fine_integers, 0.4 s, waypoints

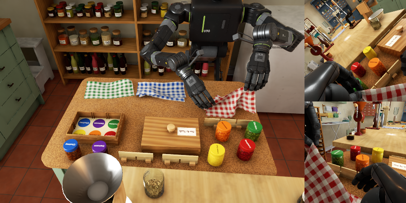R 682 -65 920, 8 63 -77, 97 13 21, 48, tips 15 16 124, 21 78 126, 4 78 126, -12 79 122, -28 81 109. L 705 70 1013, 23 -6 -97, -94 25 -24, 0, tips 17 -45 122, 23 -56 126, 4 -53 124, -13 -50 122, -28 -51 109. Base. Camera 1471 -218 1590, -75 -10 -66, -10 99 -3
68226,-6463,92020,-16792,-20646,-8168,4773,1526,1555,12442,2097,7819,12563,361,7837,12551,-1245,7869,12177,-2781,8083,10916,70520,7036,101319,-18100,23665,-2887,0,1687,-4545,12241,2311,-5574,12559,399,-5278,12412,-1277,-4966,12179,-2776,-5119,10912,0,0,0

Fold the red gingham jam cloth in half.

68408,-5122,90624,-16804,-20638,-8166,4761,1464,1480,12445,2097,7722,12563,361,7740,12551,-1244,7899,12178,-2781,7985,10916,70505,7030,101358,-18151,23708,-2811,0,1903,-6886,11023,2006,-3922,11821,461,-4752,12150,-1278,-5052,12181,-2761,-5257,10914,5,54,1
